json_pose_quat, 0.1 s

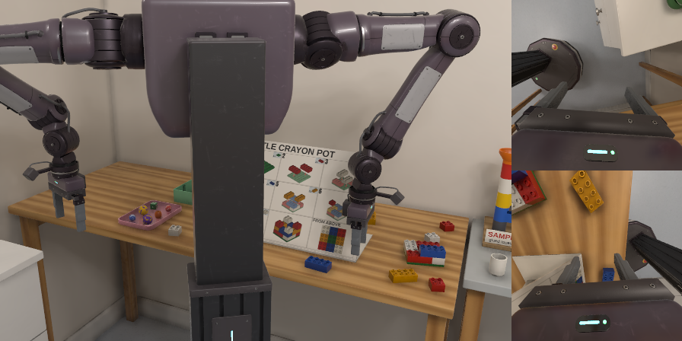R 86 -361 79, 0 0 -100, -83 55 -1, 64. L 232 367 134, 0 0 -100, 82 57 0, 110. Base. Camera -1033 104 663, 94 -16 -31, -17 -99 1
{"right": {"position": [0.086, -0.361, 0.079], "rotation": [0.001, -0.474, 0.881, -0.003], "gripper": 0.064}, "left": {"position": [0.232, 0.367, 0.134], "rotation": [0.002, -0.464, -0.886, -0.001], "gripper": 0.110}, "base": [0.000, 0.000, 0.000]}

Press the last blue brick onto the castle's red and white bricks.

{"right": {"position": [0.102, -0.310, 0.075], "rotation": [0.000, -0.443, 0.897, -0.003]}, "left": {"rotation": [0.003, -0.464, -0.886, -0.001]}}
